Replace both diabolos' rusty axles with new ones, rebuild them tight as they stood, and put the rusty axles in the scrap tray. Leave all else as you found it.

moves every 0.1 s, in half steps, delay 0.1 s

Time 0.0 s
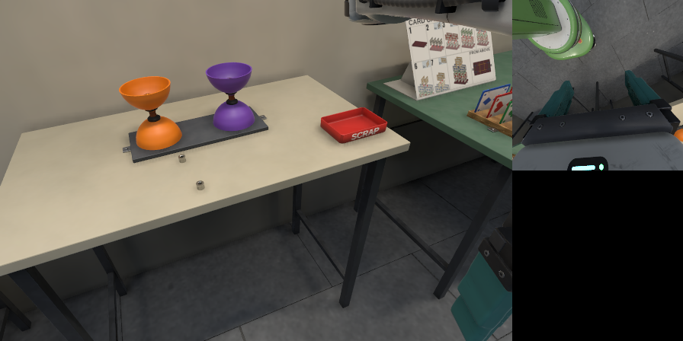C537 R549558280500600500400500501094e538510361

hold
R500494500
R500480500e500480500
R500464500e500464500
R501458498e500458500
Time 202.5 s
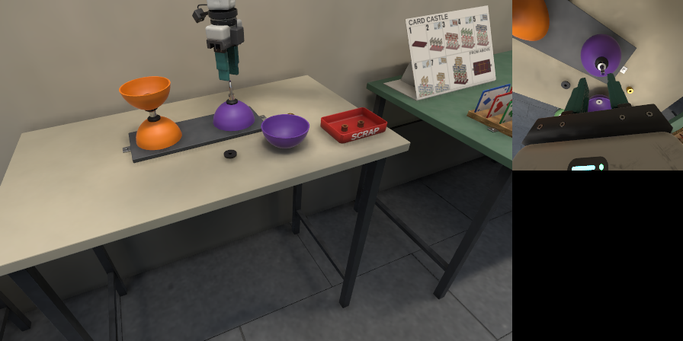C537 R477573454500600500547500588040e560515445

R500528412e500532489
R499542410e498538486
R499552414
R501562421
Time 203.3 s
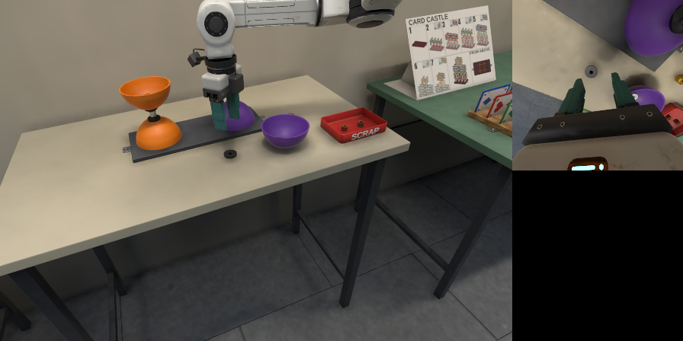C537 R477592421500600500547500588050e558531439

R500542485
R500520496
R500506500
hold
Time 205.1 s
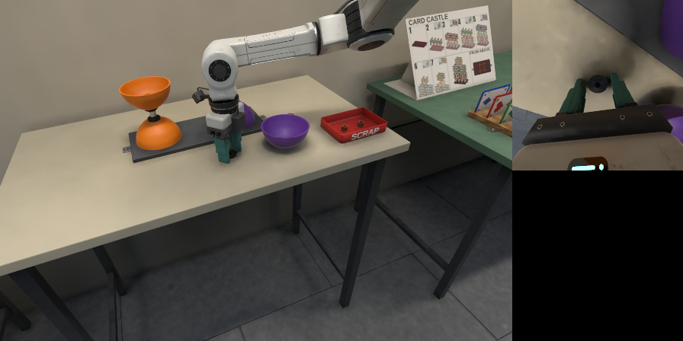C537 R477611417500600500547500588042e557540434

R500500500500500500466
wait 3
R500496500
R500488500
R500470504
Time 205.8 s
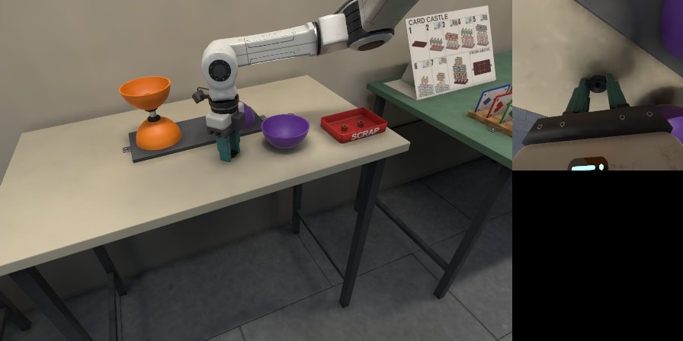C537 R477611417500600500547500588033e557539434

R501450513
R500430529
R502422545
R500420557
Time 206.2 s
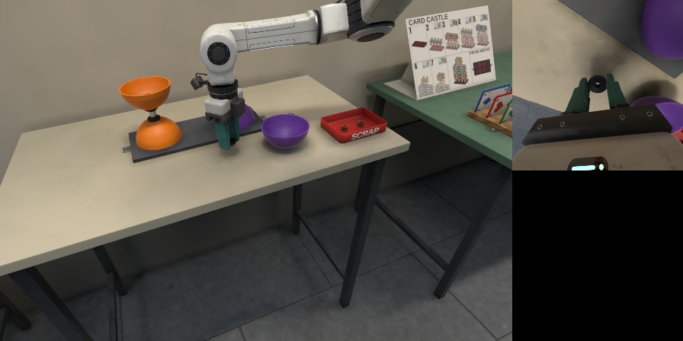C537 R477601420500600500547500588033e558534437

R501424566
R500430572e507458519
R500434577e506462516
R501440580
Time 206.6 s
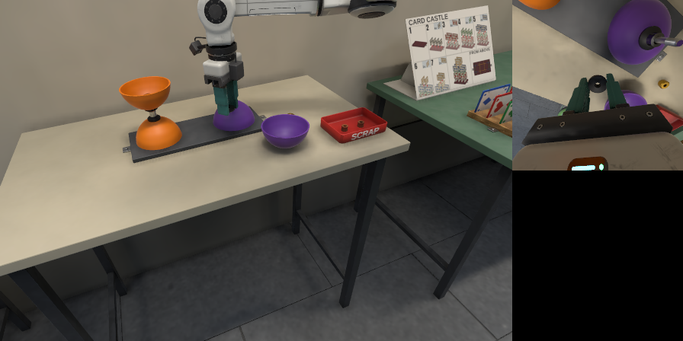C537 R477585434500600500547500588033e560524442

R500446581
R500458577
R500472568
R501496551
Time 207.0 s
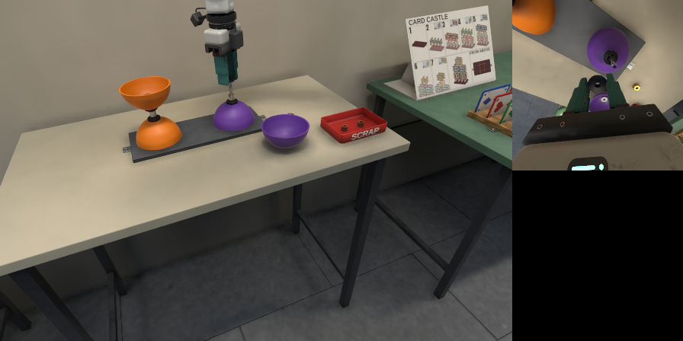C537 R477573451500600500547500588033e560516445

R501512531
R501518513
R500514504
R500508500
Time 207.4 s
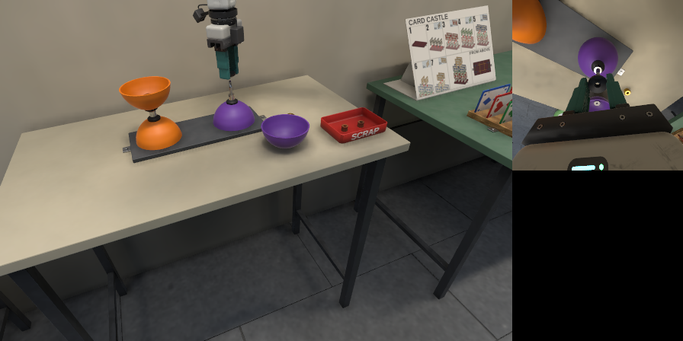C537 R477575459500600500547500588033e559515445

hold
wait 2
R500500500
R500502500
R501504498
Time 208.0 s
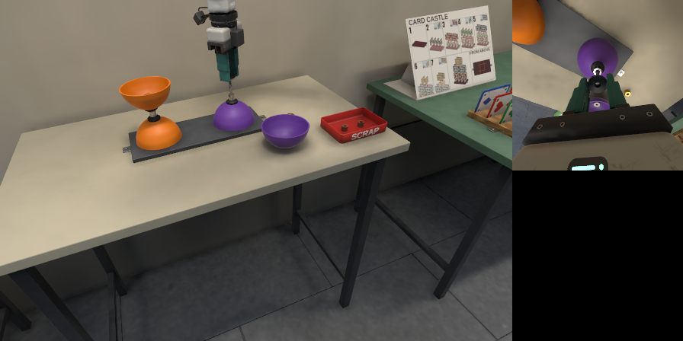C537 R477576459500600500547500588033e559515445

R501506498
R500508500
R500510500
R501508498
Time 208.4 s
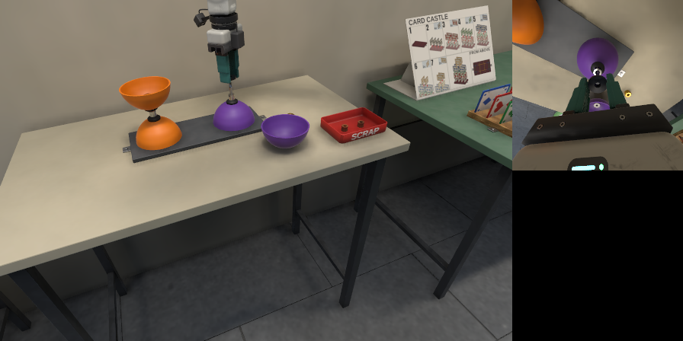C537 R477577459500600500547500588033e559516445

R501508498
R500506500
hold
hold
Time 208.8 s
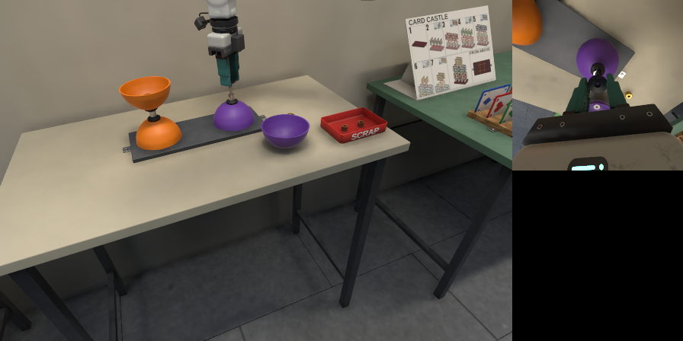C537 R477579459500600500547500588033e559517444

hold
R500510500
R500522500
R501528498
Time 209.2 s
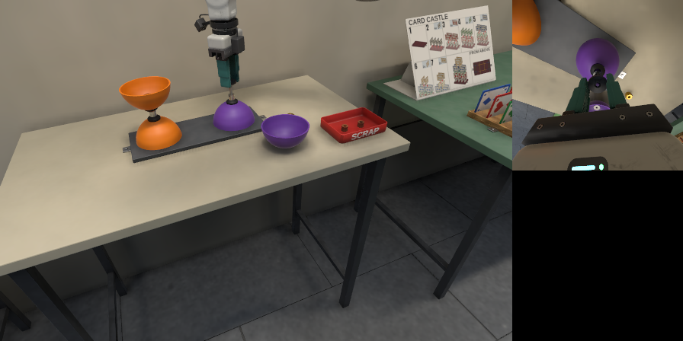C537 R477581459500600500547500588033e559517444

R500528500
R500524500
R501518498500500500511
R501508498
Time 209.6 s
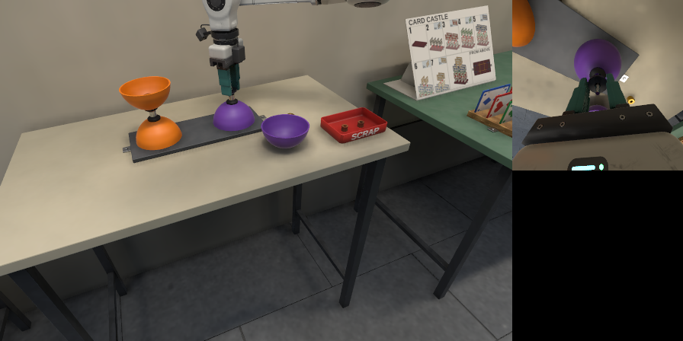C537 R477586459500600500547500588033e558520443

hold
hold
hold
R500500500
